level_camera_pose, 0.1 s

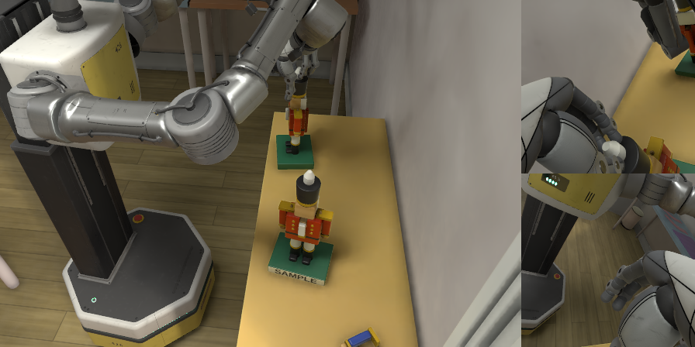R 29 577 879, 0 100 0, -77 0 64, 59, tips 12 13 134, 26 88 135, 6 88 135, -11 44 71. L 97 600 1010, 2 100 -2, -73 3 69, 12, tips 16 -36 134, 26 -65 135, 7 -64 135, -11 -47 60. Base. Camera 899, -1 70 72, 100 1 0
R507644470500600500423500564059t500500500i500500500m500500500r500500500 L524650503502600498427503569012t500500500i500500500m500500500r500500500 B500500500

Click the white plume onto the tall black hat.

Ri500501500r500499499 L524650503502600498427502569011t500501500i499499500m499500500
